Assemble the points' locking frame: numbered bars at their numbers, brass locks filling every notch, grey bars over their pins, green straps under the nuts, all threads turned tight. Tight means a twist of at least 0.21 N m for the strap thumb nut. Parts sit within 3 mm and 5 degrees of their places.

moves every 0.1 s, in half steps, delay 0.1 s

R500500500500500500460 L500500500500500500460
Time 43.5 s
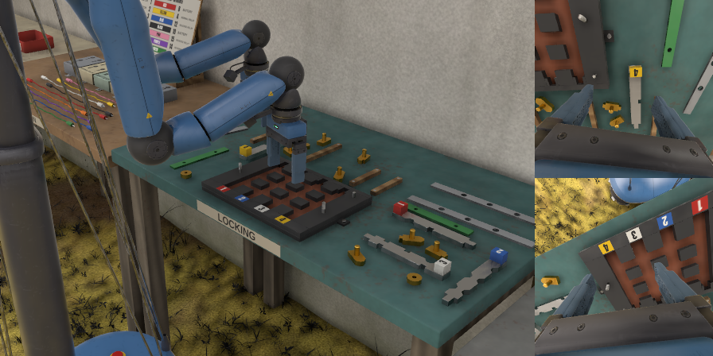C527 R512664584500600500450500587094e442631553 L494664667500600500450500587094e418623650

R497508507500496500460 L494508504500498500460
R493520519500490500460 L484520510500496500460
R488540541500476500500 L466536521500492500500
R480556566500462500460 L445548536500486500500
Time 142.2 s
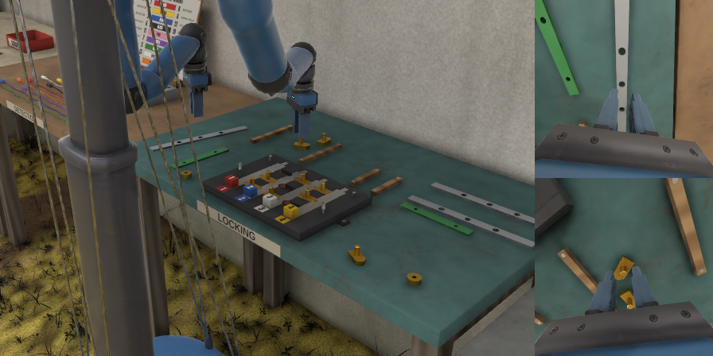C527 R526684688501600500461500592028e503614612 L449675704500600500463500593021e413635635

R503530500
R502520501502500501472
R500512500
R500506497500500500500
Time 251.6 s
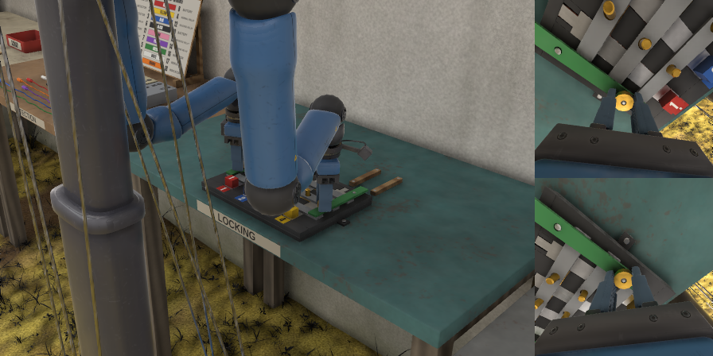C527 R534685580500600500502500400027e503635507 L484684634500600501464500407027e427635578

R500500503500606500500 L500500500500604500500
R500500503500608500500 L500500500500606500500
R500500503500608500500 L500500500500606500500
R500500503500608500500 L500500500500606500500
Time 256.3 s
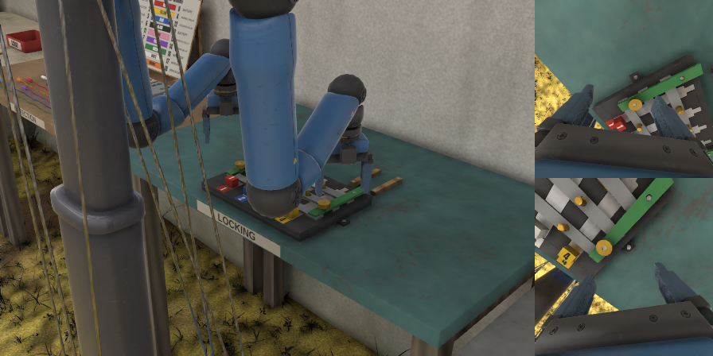C527 R543670571500600500599500514094e504635505 L475670643500600500600500503094e430635582

hold
hold
hold
hold
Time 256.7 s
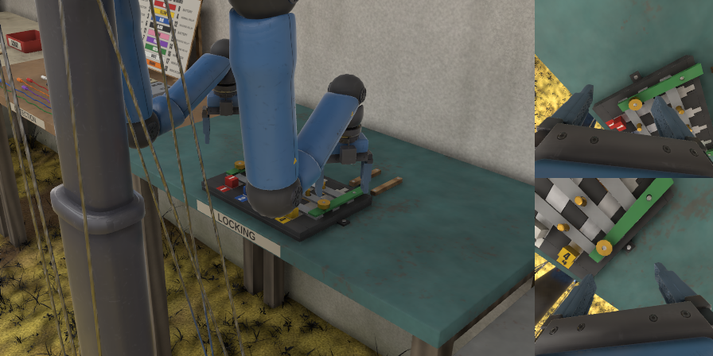C527 R543670571500600500599500515094e504635505 L475670643500600500600500503094e430635582

hold
hold
hold
hold
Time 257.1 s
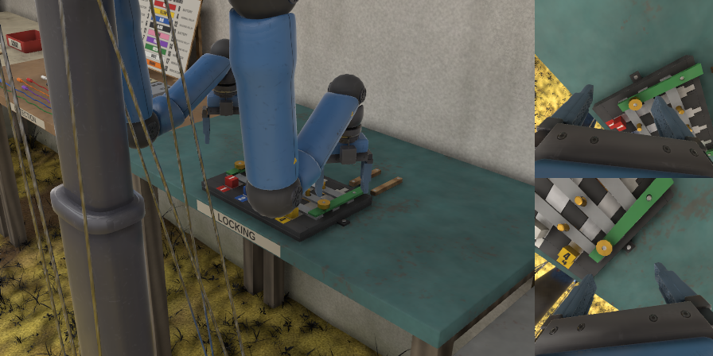C527 R543670571500600500599500515094e504635505 L475670643500600500600500503094e430635582

done
